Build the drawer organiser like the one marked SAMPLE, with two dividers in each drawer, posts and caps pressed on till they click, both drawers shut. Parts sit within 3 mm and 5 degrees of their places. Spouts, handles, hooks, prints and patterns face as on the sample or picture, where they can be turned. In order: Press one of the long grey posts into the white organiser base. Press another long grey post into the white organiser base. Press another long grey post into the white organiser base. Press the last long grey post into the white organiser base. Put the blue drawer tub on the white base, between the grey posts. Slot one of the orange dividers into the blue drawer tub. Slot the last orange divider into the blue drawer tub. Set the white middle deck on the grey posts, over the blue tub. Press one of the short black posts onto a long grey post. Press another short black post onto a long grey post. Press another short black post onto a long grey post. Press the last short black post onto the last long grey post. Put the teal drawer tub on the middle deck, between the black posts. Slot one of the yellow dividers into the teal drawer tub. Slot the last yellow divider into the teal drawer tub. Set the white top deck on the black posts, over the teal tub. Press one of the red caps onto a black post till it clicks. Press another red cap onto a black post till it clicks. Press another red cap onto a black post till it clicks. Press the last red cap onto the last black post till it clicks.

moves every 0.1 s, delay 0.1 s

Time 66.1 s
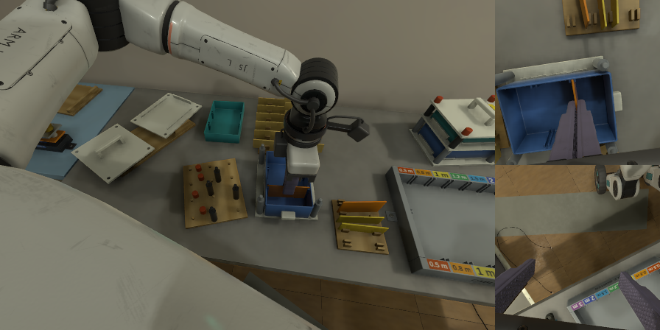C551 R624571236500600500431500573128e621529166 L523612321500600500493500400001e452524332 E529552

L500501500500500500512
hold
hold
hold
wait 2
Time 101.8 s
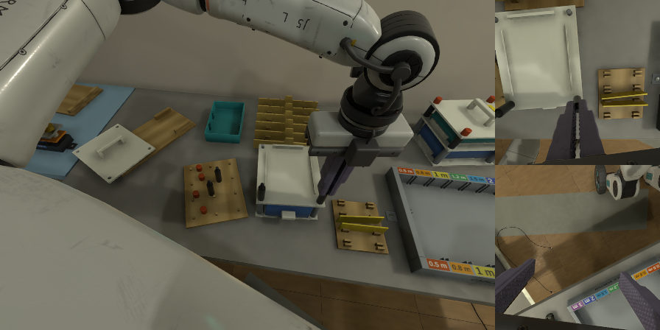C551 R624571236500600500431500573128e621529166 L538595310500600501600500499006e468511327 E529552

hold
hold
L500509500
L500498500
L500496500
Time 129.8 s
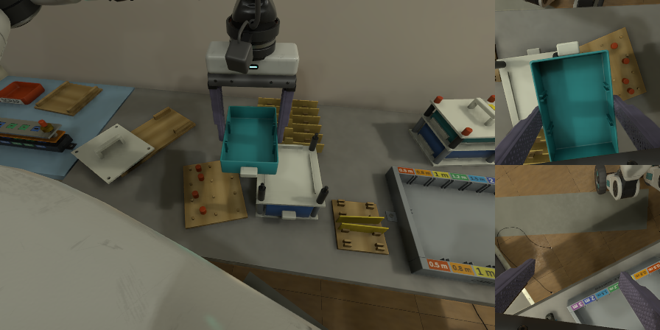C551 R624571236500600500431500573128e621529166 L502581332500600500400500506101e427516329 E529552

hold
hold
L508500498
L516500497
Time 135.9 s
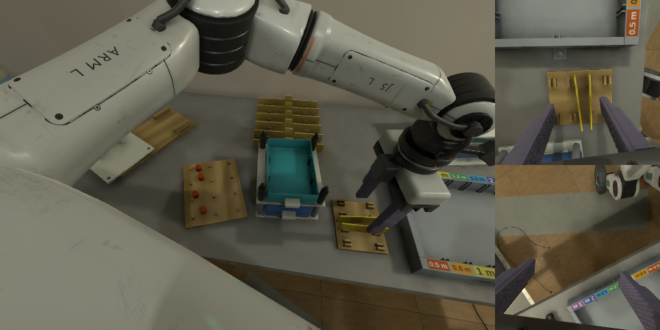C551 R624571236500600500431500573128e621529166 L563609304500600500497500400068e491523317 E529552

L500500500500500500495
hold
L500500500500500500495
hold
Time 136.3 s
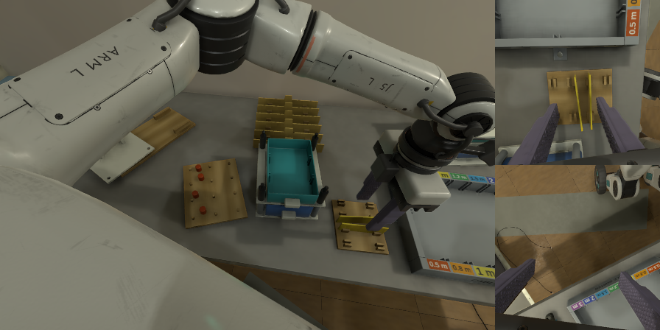C551 R624571236500600500431500573128e621529166 L563609304500600500497500400058e491523317 E529552

L500500500500500500495
hold
L500500500500500500495
hold
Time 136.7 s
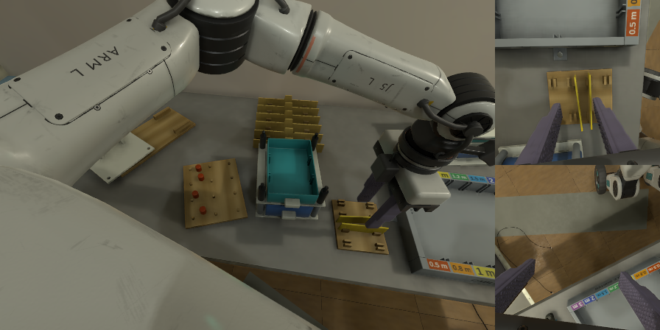C551 R624571236500600500431500573128e621529166 L563609304500600500497500400048e491523317 E529552

L500500500500500500495
hold
L500500500500500500495
hold
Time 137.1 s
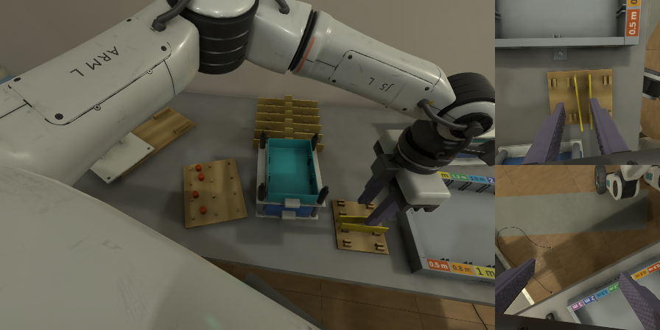C551 R624571236500600500431500573128e621529166 L563609304500600500497500400038e491523317 E529552

L500500500500500500495
L500503500500501500500
L500508499500501500497
L499513499500501500500
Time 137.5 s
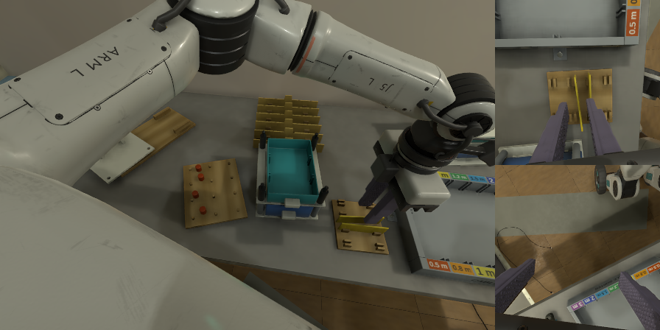C551 R624571236500600500431500573128e621529166 L563609304500600500497500400028e491523317 E529552

L499516500500501500497
L500516500
L500515500500500500497
L500516500
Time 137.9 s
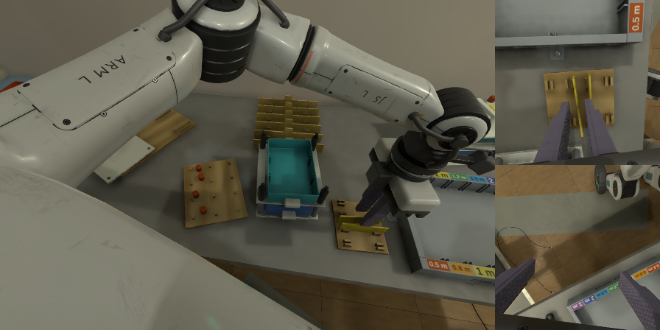C551 R624571236500600500431500573128e621529166 L563614304500600500496500400022e492526317 E529552

L500516501501500501497
hold
L500515502502500500497
hold
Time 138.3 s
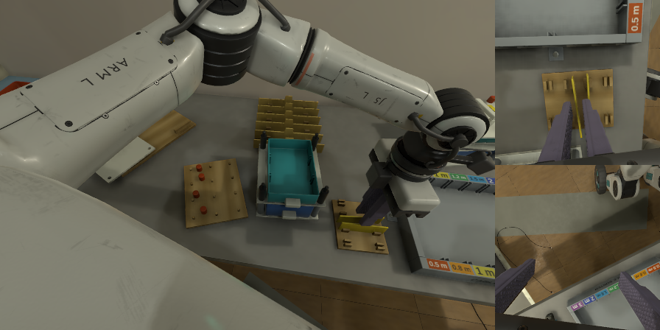C551 R624571236500600500431500573128e621529166 L563614304500600499496499400016e492526317 E529552

L500515503502500500497
hold
L500515504502500500497
hold
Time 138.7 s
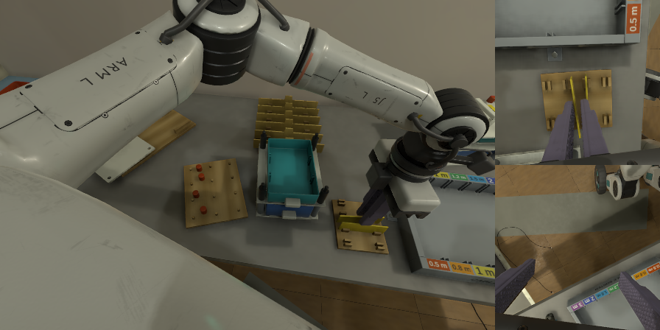C551 R624571236500600500431500573128e621529166 L563614304500600498496498400011e492526317 E529552

L499515504502500501497
L499515504
hold
hold
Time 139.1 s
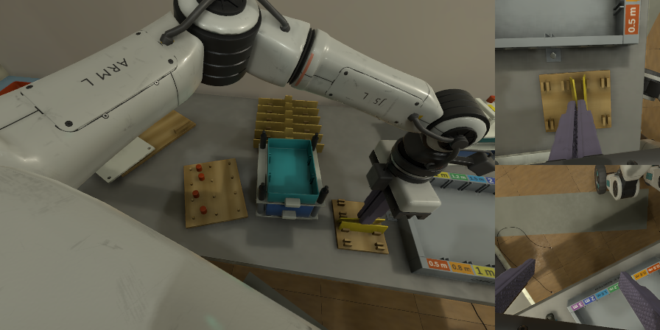C551 R624571236500600500431500573128e621529166 L563614304500600498496498400002e492526317 E529552

hold
hold
hold
hold
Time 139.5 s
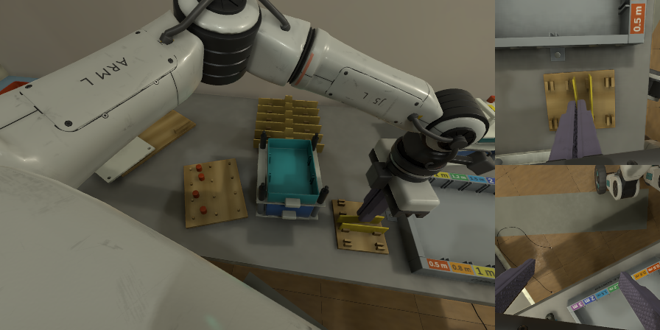C551 R624571236500600500431500573128e621529166 L563614305500600500496500400002e492526317 E529552

hold
hold
hold
L499506500
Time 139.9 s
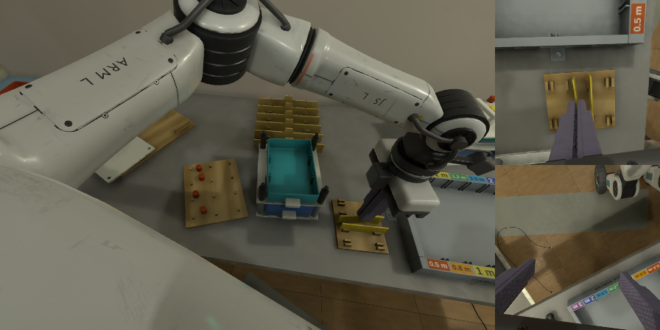C551 R624571236500600500431500573128e621529166 L563614305500600500496500400002e492526317 E529552

L499496500
L498479500
L497460501
L493450503
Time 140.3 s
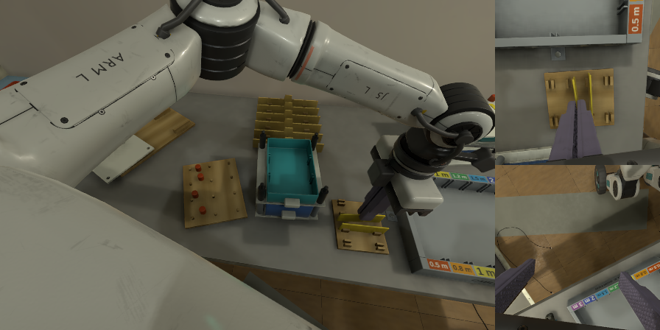C551 R624571236500600500431500573128e621529165 L562610304500600500496500400002e491523317 E529552

L488447505500501500500
L480449508
L471456512
L460470517
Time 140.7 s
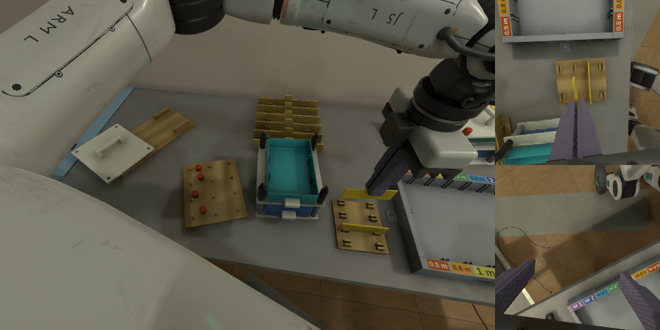C551 R624571236500600500431500573128e621529166 L558590306500600500495500400002e483511319 E529552

L453484520499501501500
L451496521e451495514
L453503520e453498511
L461508517
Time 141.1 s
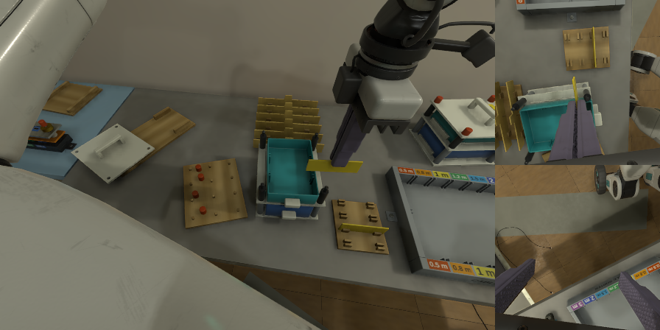C551 R624571236500600500431500573128e621529166 L540578314501600500494500400002e463506326 E529552

L471510513500501500500
L483512507
L493511503
L499507500
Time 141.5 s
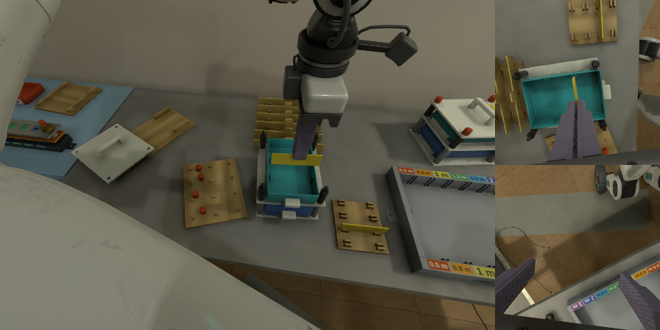C551 R624571236500600500431500573128e621529165 L524582321501600500493500400002e449508329 E529552

L500502500500500501500
hold
L500500500
L500501500
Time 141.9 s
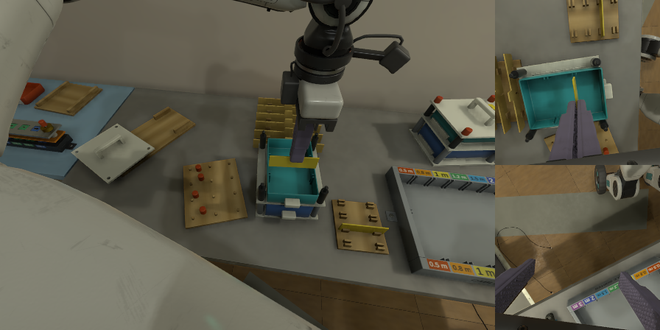C551 R624571236500600500431500573128e621529166 L524584321500600500493500400002e449509329 E529552

L501506500500500498500
L502512499500499496500
L502513500500499497500
L500511500499500498500
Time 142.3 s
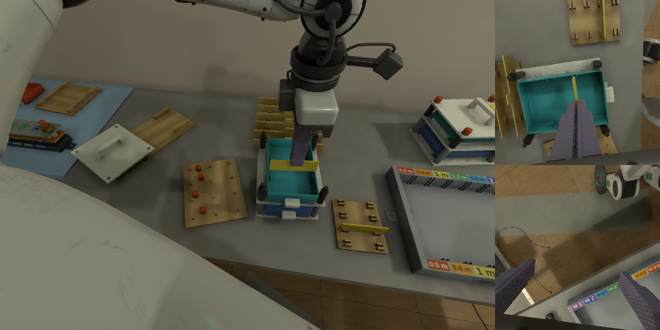C551 R624571236500600500431500573128e621529166 L524587321504600500494500400002e448510330 E529552

L499507500
L498503500500500500500
L500503500501500503500
L501504500501500505500
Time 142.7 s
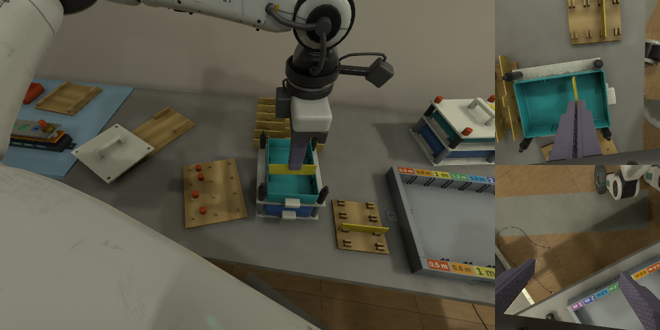C551 R624571236500600500431500573128e621529166 L524590321504600499494500400002e447512330 E529552

L502503501
L501502502
L500502503
hold
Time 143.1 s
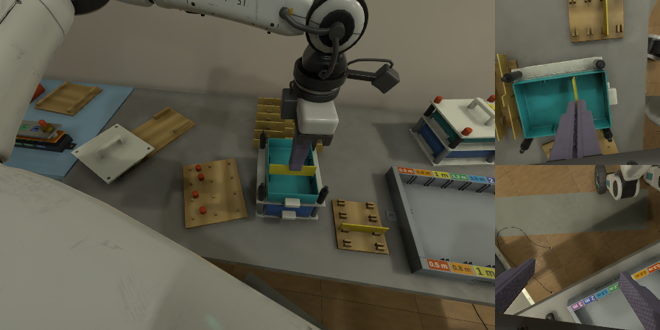C551 R624571236500600500431500573128e621529166 L524591321500600500494500400002e451512330 E529552

L500501501
L500502499
hold
hold
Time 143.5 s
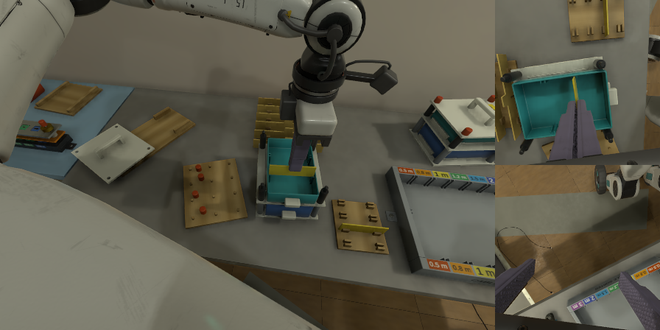C551 R624571236500600500431500573128e621529166 L524592321500600500494500400002e450512330 E529552

hold
L501506500
L501513500
L500515500
L499512500
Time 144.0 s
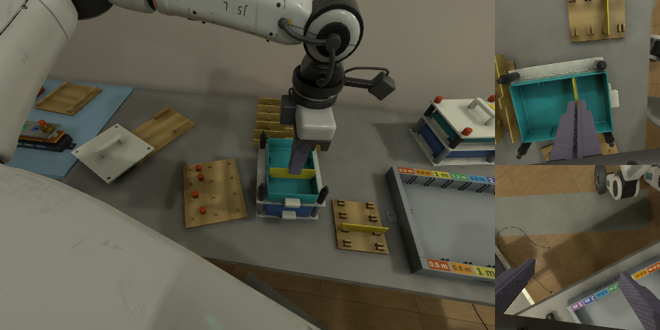C551 R624571236500600500431500573128e621529166 L524595321500600500494500400002e451514330 E529552

L499507500
L500502500
hold
hold
L500501500500500500507
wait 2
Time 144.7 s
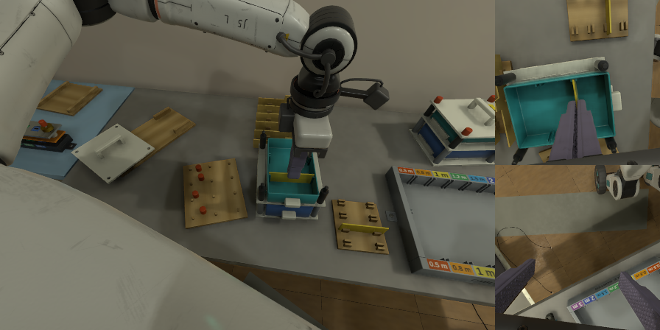C551 R624571236500600500431500573128e621529166 L524597321500600500494500400002e451515331 E529552

hold
hold
hold
L500495500
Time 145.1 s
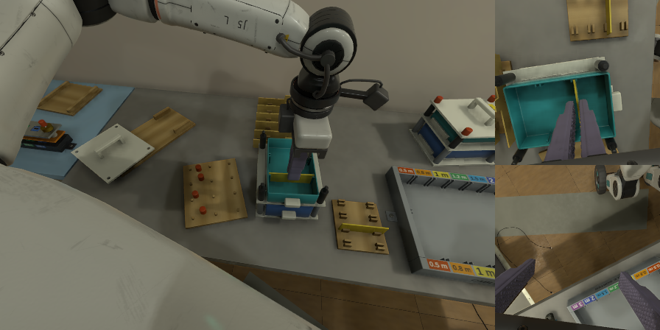C551 R624571236500600500431500573128e621529166 L524598321500600500494500400008e451515331 E529552

L500488500
L507482496500500500506
L518481490499501500500e518488495
L531485483
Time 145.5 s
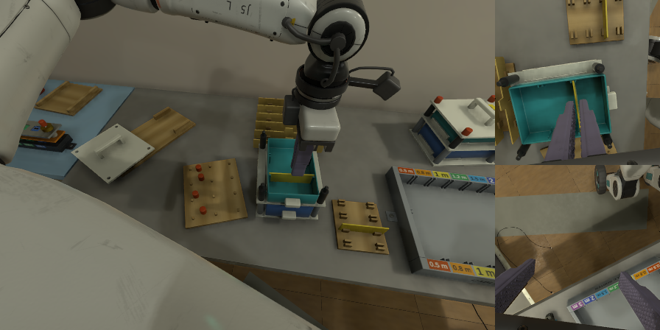C551 R624571236500600500431500573128e621529166 L527592320500600500494500400008e452513330 E529552

L543491476500502500500
L549498471501503500500
L552503470501502500500
L548514473500502500500
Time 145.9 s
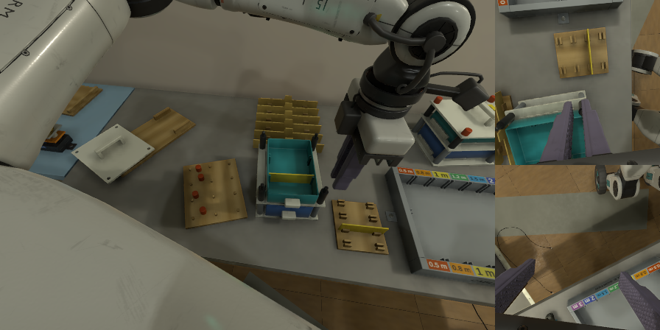C551 R624571236500600500431500573128e621529166 L546589309500600500490500400014e470511325 E529552

L540527477
L529535484500501499500
L516536492
L507530497
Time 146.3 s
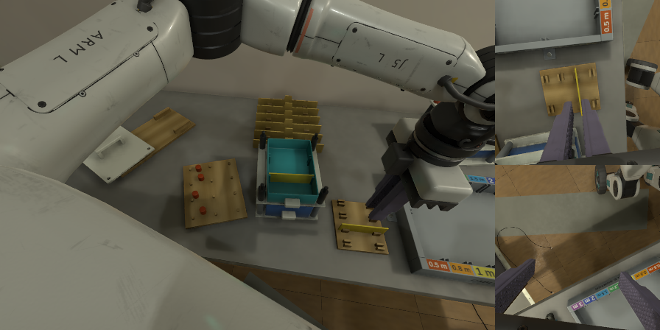C551 R624571236500600500431500573128e621529166 L561601299499600500488499401014e489518317 E529552

L502521499
L500511500
L500504500
hold
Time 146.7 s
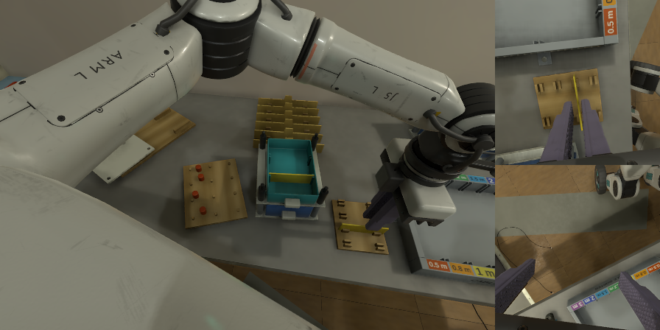C551 R624571236500600500431500573128e621529166 L562609299500600500488500401014e492524316 E529552

hold
L499505500
L499511499
L499516499
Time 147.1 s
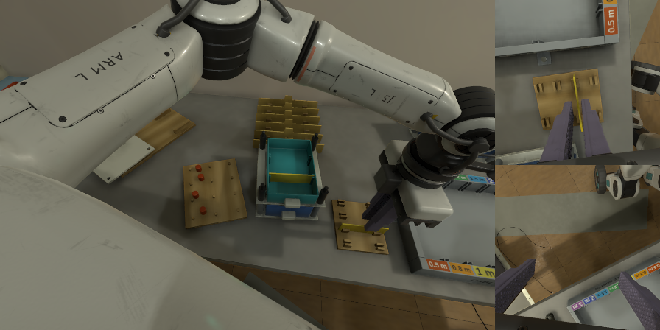C551 R624571236500600500431500573128e621529166 L562611299500600500488500401014e492524317 E529552

L500517500
L500514500
L500510500
hold
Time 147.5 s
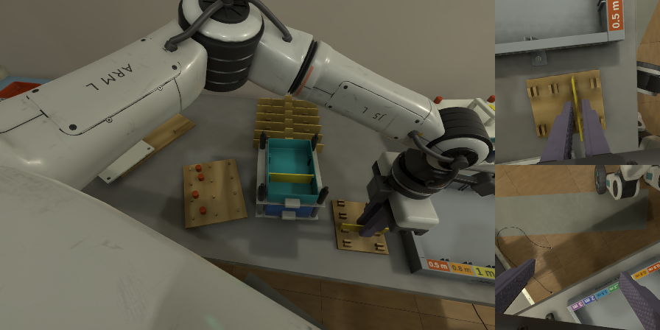C551 R624571236500600500431500573128e621529165 L562617299500600500488500401014e492528316 E529552

hold
L500500500501500500497
hold
hold
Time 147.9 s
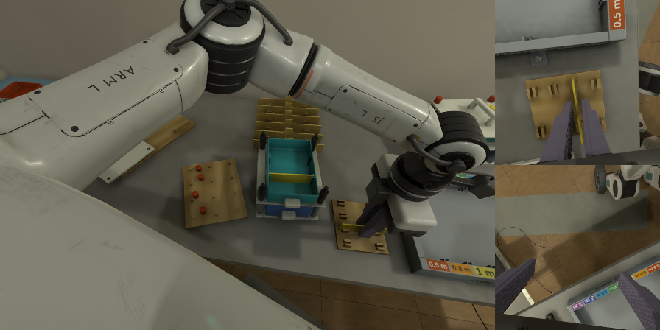C551 R624571236500600500431500573128e621529165 L562618299500600501488500401014e493529316 E529552

L500499500499500500497
hold
L500500501500500500497
hold
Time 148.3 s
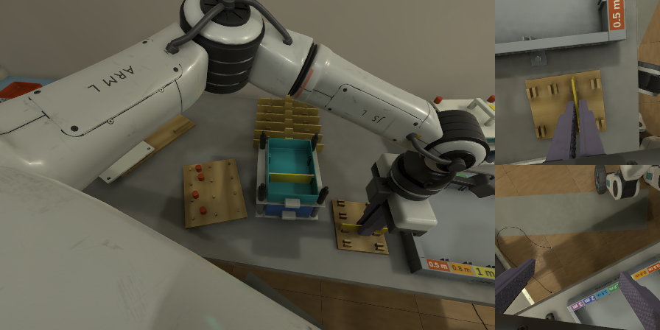C551 R624571236500600500431500573128e621529165 L562618299500600500488500401002e492529316 E529552

hold
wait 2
L500492500
L500481500e498487500
L498467501e494478501
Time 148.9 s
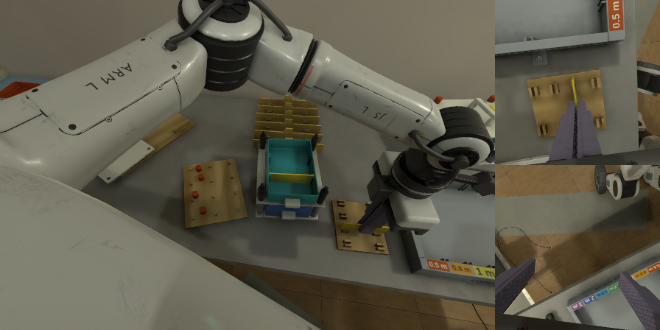C551 R624571236500600500431500573128e621529165 L562615299500600500488500401002e492528316 E529552

L496456503
L491449509
L483449515
L474456523500499500500
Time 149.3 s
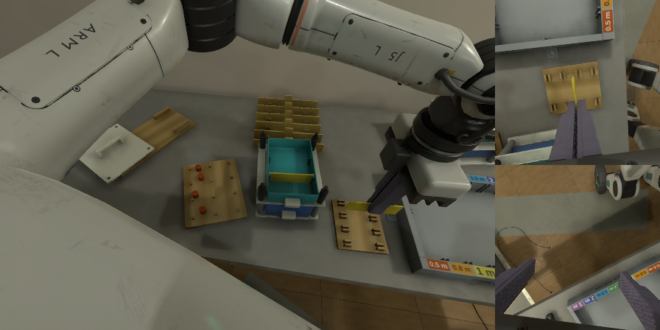C551 R624571236500600500431500573128e621529166 L559595302500600500488500401002e488517318 E529552

L466466531500498500500
L460480537499498501500
L457492540499498501500
L457500539500498501500
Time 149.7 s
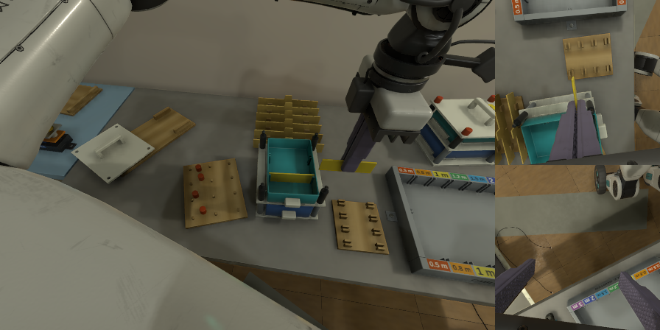C551 R624571236500600500431500573128e621529166 L543582316500600500491500400002e471509324 E529552

L460504537e461501509
L467507531500499501500
L474509524
L484511514500499501500
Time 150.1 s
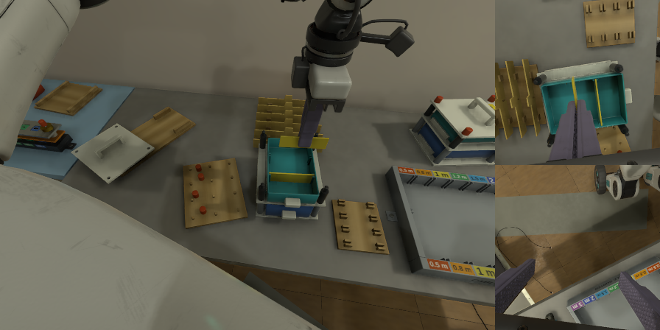C551 R624571236500600500431500573128e621529166 L527584332500600500493500400002e454510329 E529552

L493511506
hold
L500502500
hold
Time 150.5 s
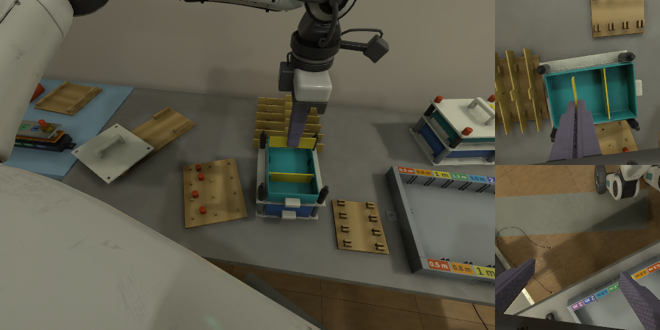C551 R624571236500600500431500573128e621529166 L524587334499600500494500400002e450512330 E529552

hold
L501506500500500502500
L502511499500500504500
L502513499
L501511500501500501500
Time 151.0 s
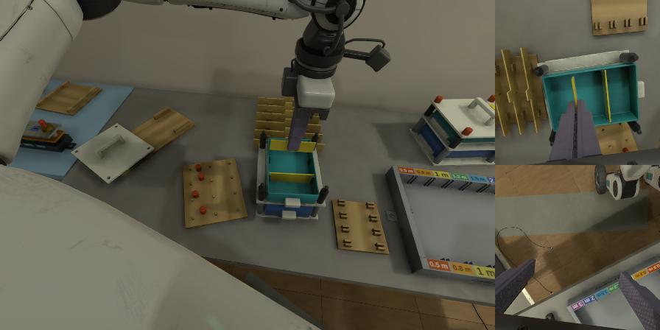C551 R624571236500600500431500573128e621529166 L525591334496600500493499400002e452513330 E529552

L501507500
L502504500
L501503500500500497500
L499504500499500495500
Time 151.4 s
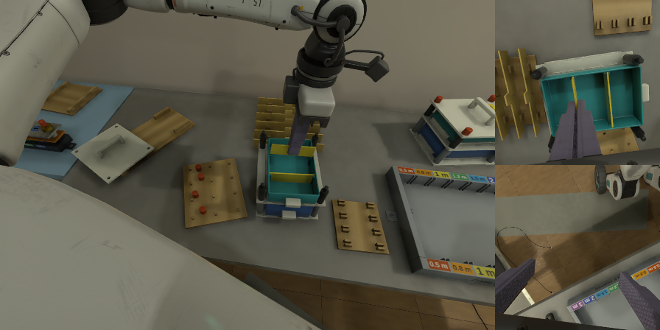C551 R624571236500600500431500573128e621529166 L525594334496600501493500400002e454515330 E529552

L498503501
L499502502
L500502503
L500502503
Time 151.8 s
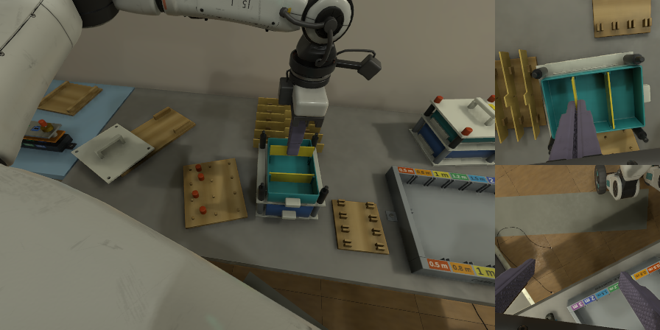C551 R624571236500600500431500573128e621529166 L525594335500600500494500400002e451516331 E529552

L500501501
L500502500
hold
hold
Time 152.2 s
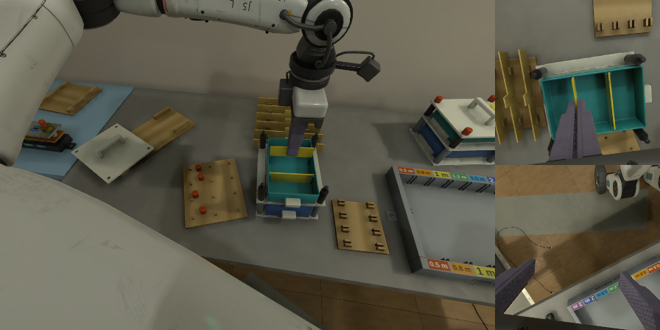C551 R624571236500600500431500573128e621529166 L525595334500600499493499400002e451516331 E529552

hold
L499506499
L499513499
L500515499
L500511499
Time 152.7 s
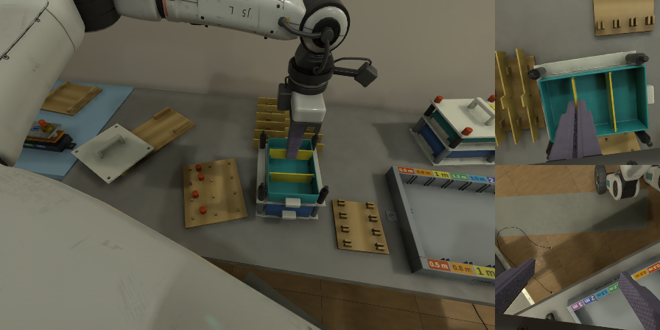C551 R624571236500600500431500573128e621529166 L525598334500600500493500400002e451518331 E529552

L500506499
hold
hold
L500501500500500500512
hold
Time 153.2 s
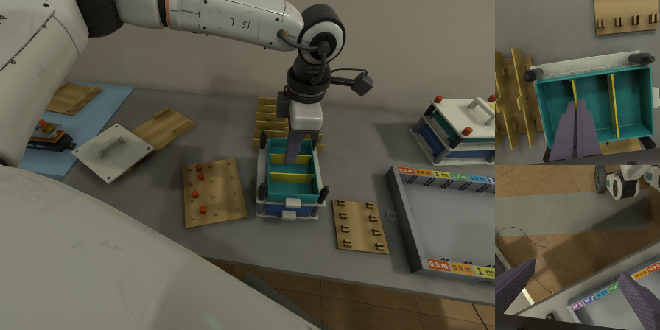C551 R624571236500600500431500573128e621529166 L525601334500600500493500400002e451519332 E529552

hold
hold
hold
hold
L500495500
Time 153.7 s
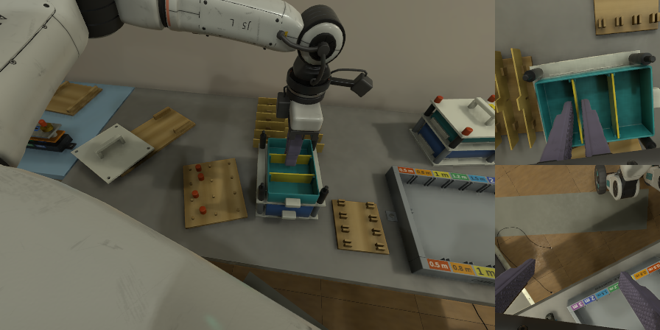C551 R624571236500600500431500573128e621529166 L525601334500600500493500400014e451519331 E529552

L500487500
L492481501500498500518
L480479504500495500500
L465482507500491500500e465487497
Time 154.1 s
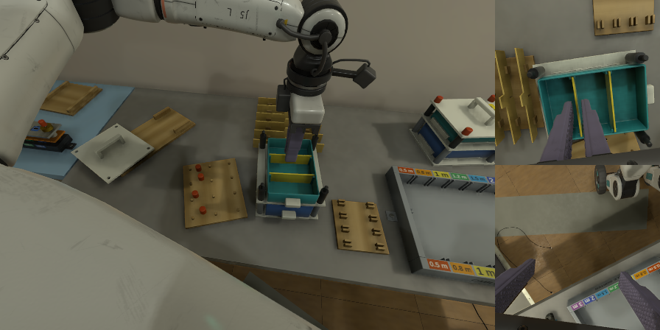C551 R624571236500600500431500573128e621529166 L524597334500600500494500400014e449517331 E529552

L451487509500488500500
L444492510500487500500
L441496510500486501500
L441498510499485501500
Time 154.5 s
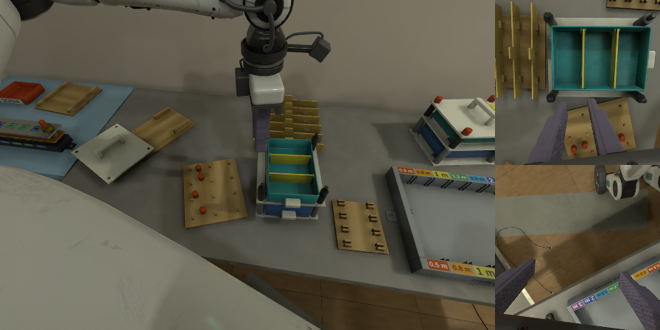C551 R624571236500600500431500573128e621529166 L503590338501600500511500401032e429514329 E529552

L441499510499485501500
L441500511500485501500
L441501511500485501500
L441500510500486501500e458513472
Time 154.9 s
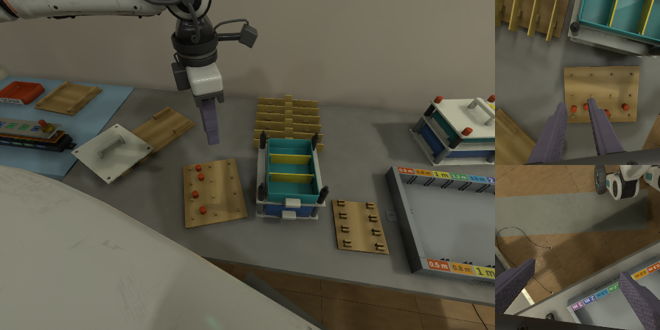C551 R624571236500600500431500573128e621529165 L477590343501600500534500406032e405519321 E529552

L441500510500486501500e462514470
L441500511500485501500e467516470
L441501511500485501500
L441502511500486501500
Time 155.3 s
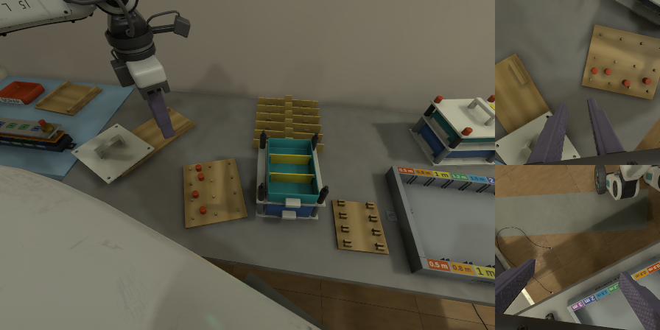C551 R624571236500600500431500573128e621529166 L451590348501600500555500416032e387526307 E529552

L441504511500486501500
L443507511500486501500
L445512511500486501500
L454517509500489501500
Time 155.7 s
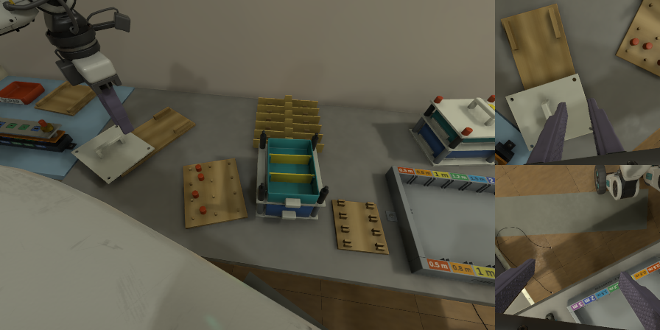C551 R624571236500600500431500573128e621529166 L428591352501600500570499428032e377535295 E529552

L467522506500492501500
L480521504501495501500
L492517502501498501500
L498510501
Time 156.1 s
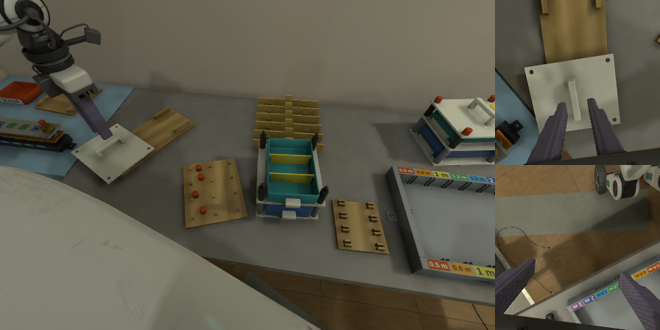C551 R624571236500600500431500573128e621529165 L409600355501600500580499440032e374538289 E529552

hold
L501501500
hold
hold
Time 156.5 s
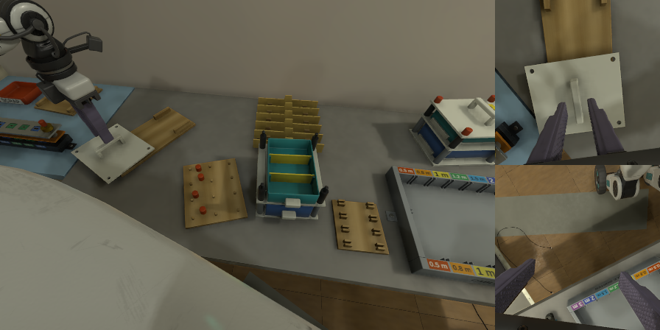C551 R624571236500600500431500573128e621529166 L409603355500600500581500441032e374538288 E529552

L500505501
L499511501
L499515500
L500517500
